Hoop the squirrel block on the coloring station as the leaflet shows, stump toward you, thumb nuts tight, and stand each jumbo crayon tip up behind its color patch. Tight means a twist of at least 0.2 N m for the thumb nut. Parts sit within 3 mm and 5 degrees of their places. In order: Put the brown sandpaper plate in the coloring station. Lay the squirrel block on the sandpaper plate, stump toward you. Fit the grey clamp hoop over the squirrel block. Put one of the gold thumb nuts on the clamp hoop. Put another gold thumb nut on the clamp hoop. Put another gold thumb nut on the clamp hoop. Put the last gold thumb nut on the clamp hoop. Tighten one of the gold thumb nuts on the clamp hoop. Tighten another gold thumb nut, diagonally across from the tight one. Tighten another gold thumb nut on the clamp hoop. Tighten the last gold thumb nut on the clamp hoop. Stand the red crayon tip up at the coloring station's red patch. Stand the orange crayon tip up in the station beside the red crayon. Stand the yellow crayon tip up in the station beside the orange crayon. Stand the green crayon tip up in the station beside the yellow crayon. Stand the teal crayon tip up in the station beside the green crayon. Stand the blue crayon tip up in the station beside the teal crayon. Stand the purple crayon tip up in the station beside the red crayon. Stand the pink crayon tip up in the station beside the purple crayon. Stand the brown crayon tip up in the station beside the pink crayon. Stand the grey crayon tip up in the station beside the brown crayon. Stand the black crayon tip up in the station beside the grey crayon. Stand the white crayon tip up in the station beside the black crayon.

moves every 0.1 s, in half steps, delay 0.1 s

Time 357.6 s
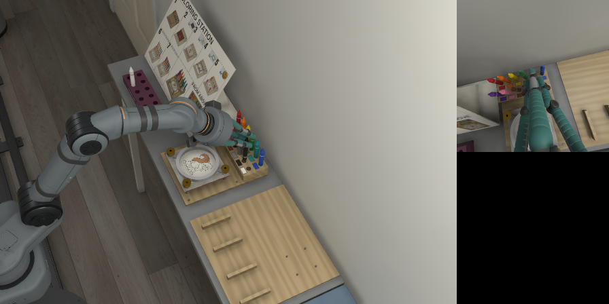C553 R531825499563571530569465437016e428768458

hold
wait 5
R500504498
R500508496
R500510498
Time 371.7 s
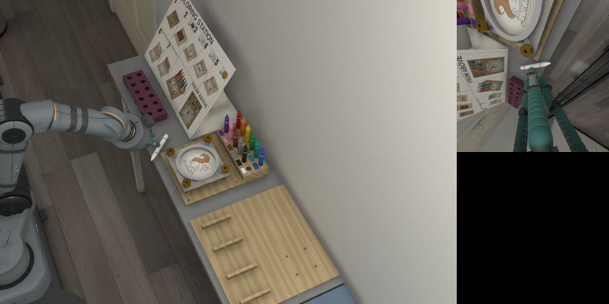C553 R458843508528583548498550414025e386758458

R495538480522528511500
R496526492510514506500
hold
R500502500500502502500
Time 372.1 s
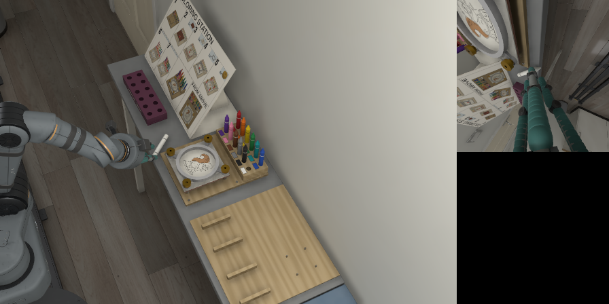C553 R456850504532578554478561424025e386758455

R500500500
hold
hold
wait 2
R502510510
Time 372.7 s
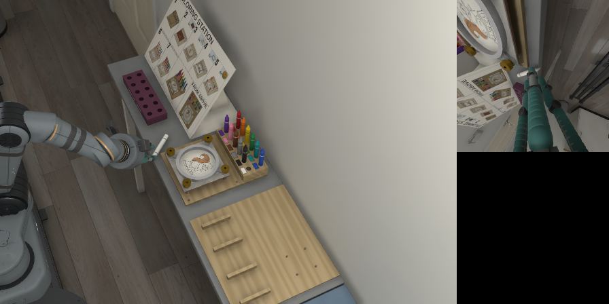C553 R456850503531578554477561424025e386758455

R503520518498502498500
R505524520
R507522516500502500500
R506514508
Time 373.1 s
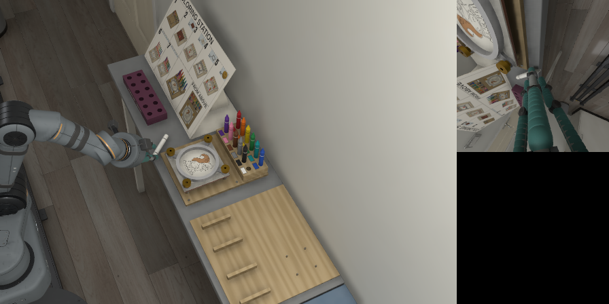C553 R457854507532579553477561424025e388759457

R502504504
hold
hold
hold
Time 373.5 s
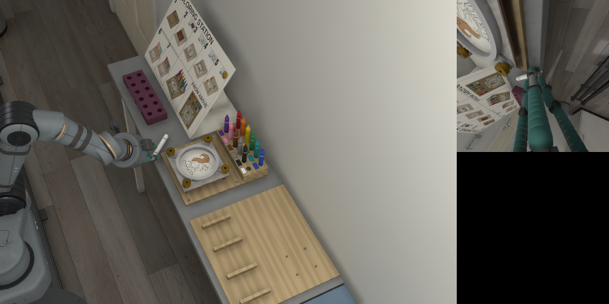C553 R458856508532578553477561424025e390760458

R502502500
R502506502
R502508504
R502506504
R502504502
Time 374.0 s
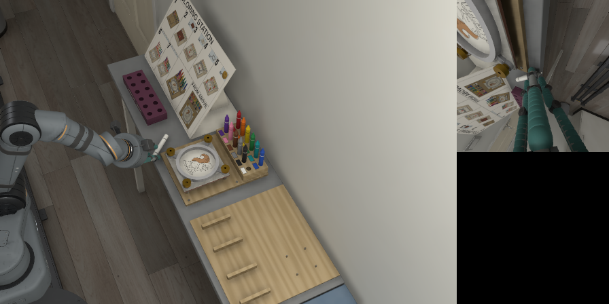C553 R458857508532579553477561424025e391760458

hold
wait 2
R500500502
R502502502
R502504502
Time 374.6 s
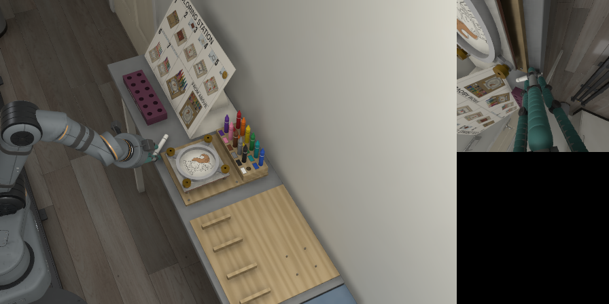C553 R458857509532578553477561424025e391761459

hold
R500500500
hold
hold
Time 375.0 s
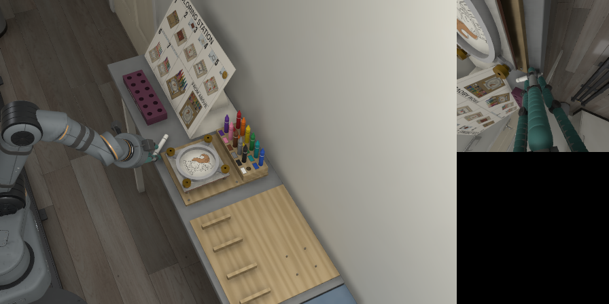C553 R459857509532578553477561424025e391761459

hold
hold
hold
R500500500500500500486
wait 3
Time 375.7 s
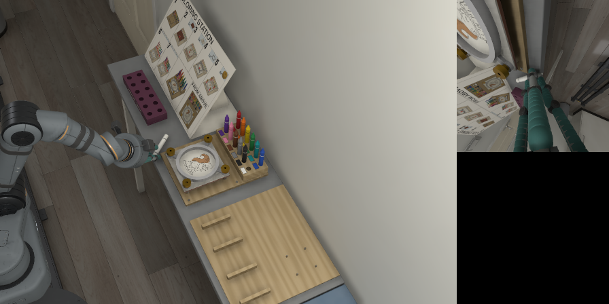C553 R459857509532578553477561424018e391761459

hold
hold
R500500500500500500504
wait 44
R500490500
R500476500
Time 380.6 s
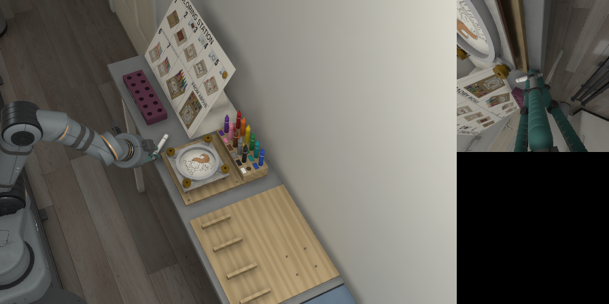C553 R459857509532578553477561424017e391761459

R500466500
R500466502
R500478500
R500492500
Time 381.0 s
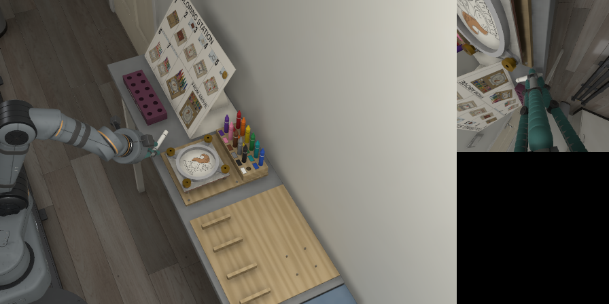C553 R459851509533578553477561424017e388759458

R500498500
hold
hold
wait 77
R500482500
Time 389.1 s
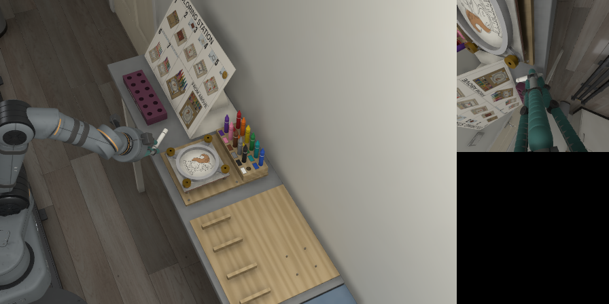C553 R458850509532578553477561424017e387758457

R500464500
R500448500498500500500
R506442500498498498500
R526442495494488488500
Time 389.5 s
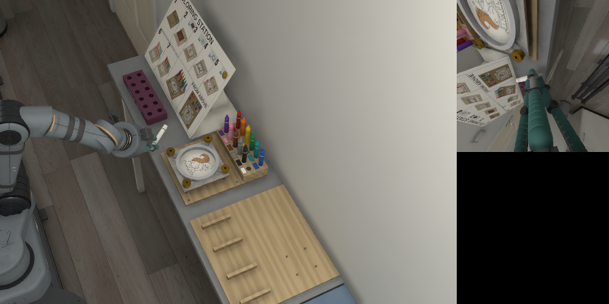C553 R458843509533579553477561424017e384757456

R548446492489476478500
R566458486485466471500
R573470481481460463500
R573474477478458459500
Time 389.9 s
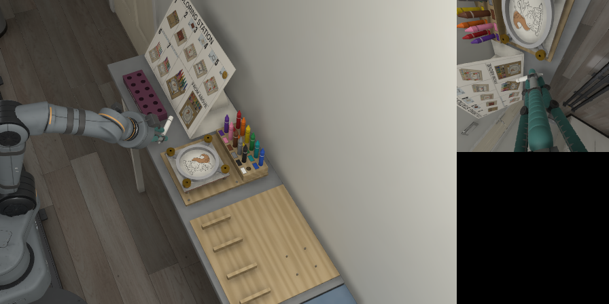C553 R470831506536578551503554416017e389757455

R569476473476458459500
R565478472476458459500
R563480472474458459500
R559482474472458459500
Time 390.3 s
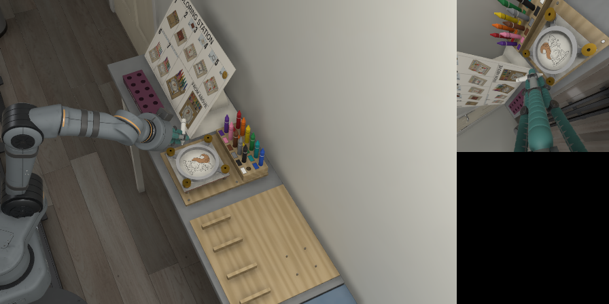C553 R483826501542576550540534415017e395757454

R557484474470458459500
R557484474470460459500
R555486474470460459500
R553488476468460459500
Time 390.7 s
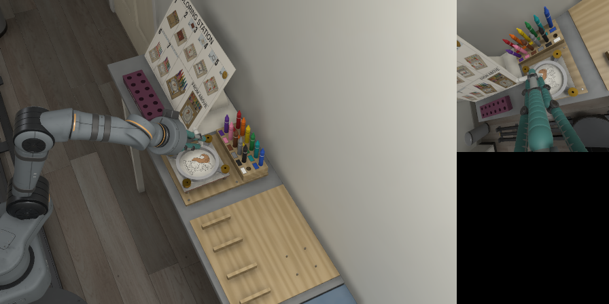C553 R497822494550572548573495432017e403758451

R551488478467460461500
R551490480465462461500
R551492484465462461500
R552494488465462461500e526512501
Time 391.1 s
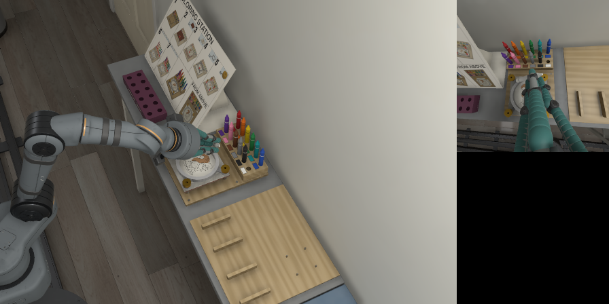C553 R508820490557569545582458462017e409759450

R552498490465464461500
R554504494463464461500
R556508498461464463500
R556518506461466465500
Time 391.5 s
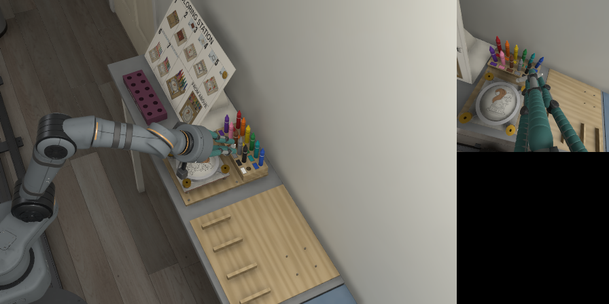C553 R518820488562565543574433495017e414762450

R552526510465470467500
R538530511475478475500
R524528507485488485500
R510516504494496492500
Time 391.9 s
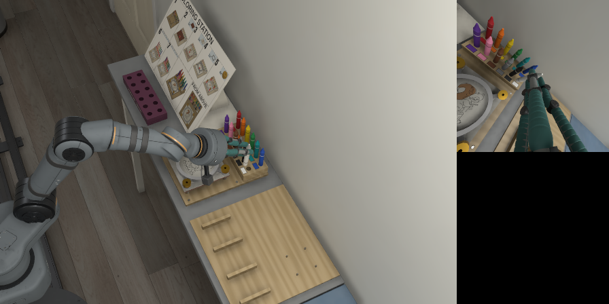C553 R529825489567562541555422529017e423766452

R502506502
hold
hold
hold
hold
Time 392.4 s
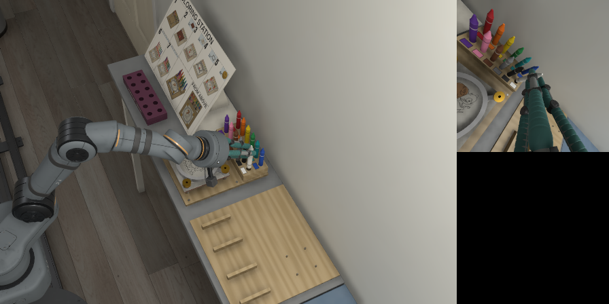C553 R530828490568561541552421532017e424767453

hold
R498498502
hold
hold
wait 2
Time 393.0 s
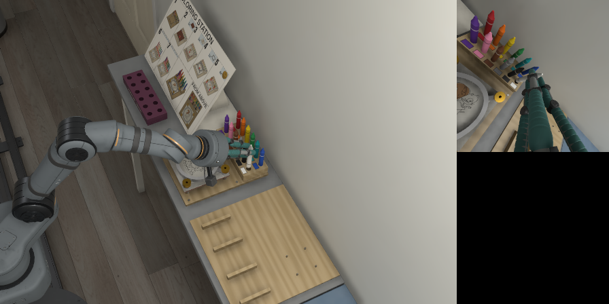C553 R530827490568561541552421532017e423767453

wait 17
R500502498
R502506498
R502510498
R500510498
R500510498
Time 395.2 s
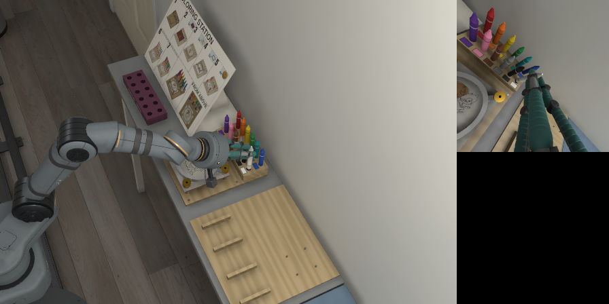C553 R531829490568561541552421532017e424767453

R500510500
R500510500
R500512500
R500512500
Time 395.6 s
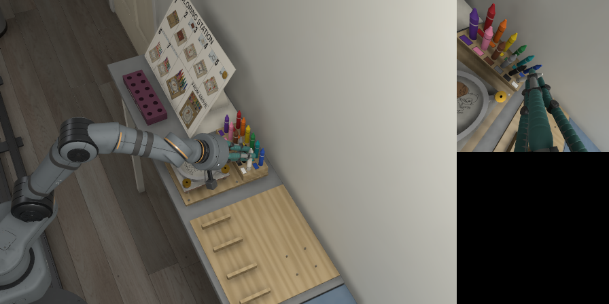C553 R531831490568561541552421532017e424768453

R500512500
R500510500
R500510500
R500510500
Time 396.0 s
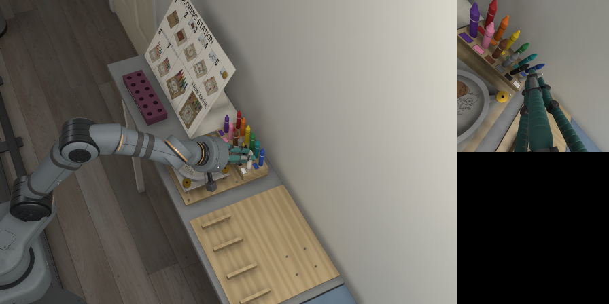C553 R531834490568561541552421532017e425769453

R500510500
R500510500
R500512500
R500508500
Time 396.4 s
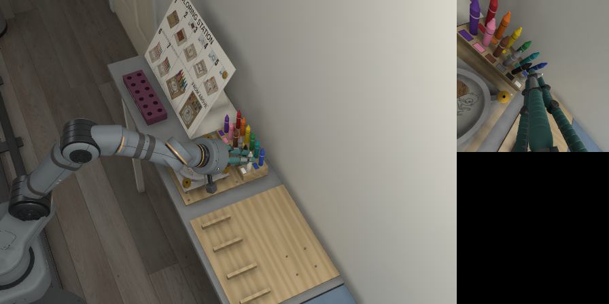C553 R531836490568561541552421532017e425770454

hold
R500500500
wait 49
R500500500500500500510
R500500500500500500505
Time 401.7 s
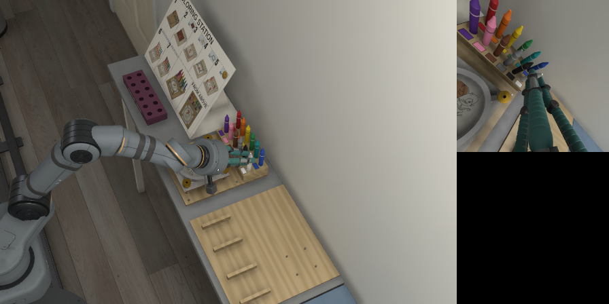C553 R531837490568561541552421532017e426770454

hold
hold
hold
R492494494
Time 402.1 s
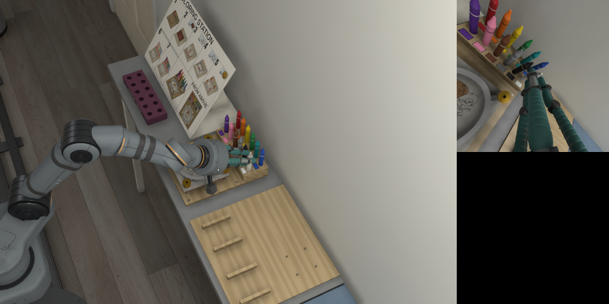C553 R531837490568561541552421532022e426770454

R482484489500500500528
R469474481502502502500
R459470477502502504500
R445468472508508508500
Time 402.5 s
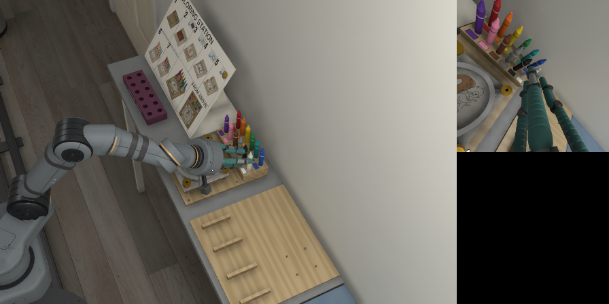C553 R526833487568561541553421531034e421768453

R433468464516516511500
R425466463523520513500
R421468461523520515500
R425470463521520515500
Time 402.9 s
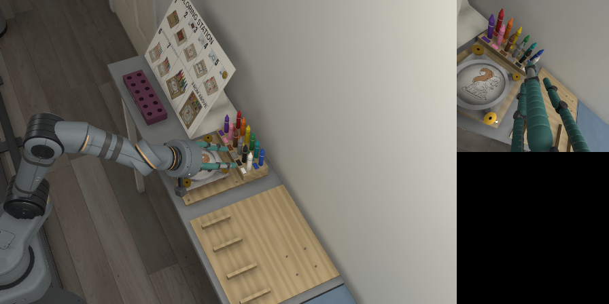C553 R509824478568561541562422511050e403759449

R431472465521518515500
R445478472517514513500
R461486479510510510500
R480494489506506506500
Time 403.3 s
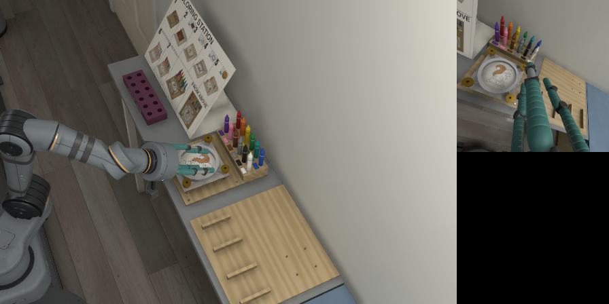C553 R497819473568561541568427495050e392756448

R492498496
hold
hold
hold
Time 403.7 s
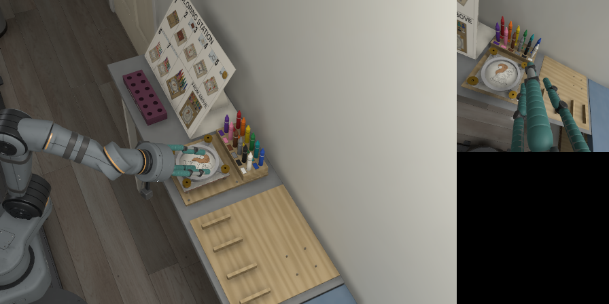C553 R495819472568561541569428493050e389756448

hold
hold
hold
hold
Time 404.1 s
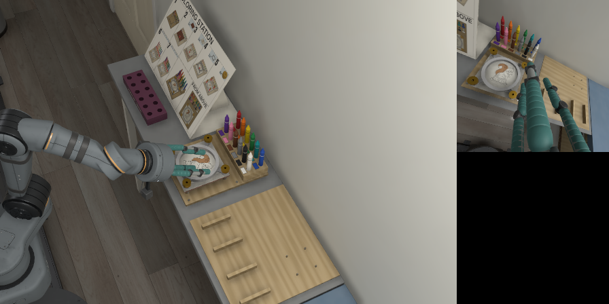C553 R495819472568561541569428493050e389756448

hold
hold
hold
hold
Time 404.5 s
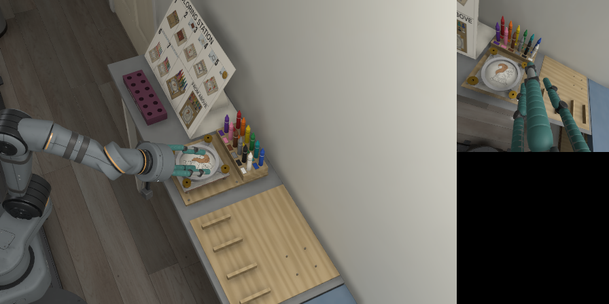C553 R495819472568561541569428493050e389756448

done
